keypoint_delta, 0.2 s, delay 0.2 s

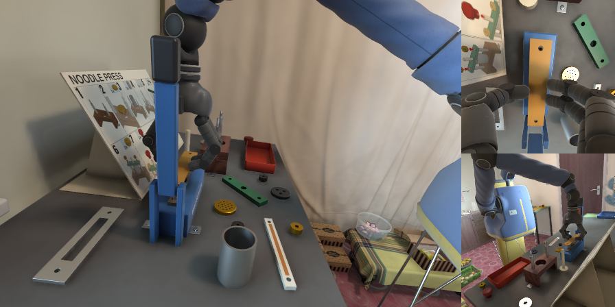R -78 214 458, 3 100 0, 100 -3 -4, 26, tips 0 -26 159, 15 23 160, -15 23 160. Base. Camera 316, 4 36 93, 99 -12 0

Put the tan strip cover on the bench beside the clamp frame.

R460475504515500500485501501t500508496i500493497m500494497 B500500500
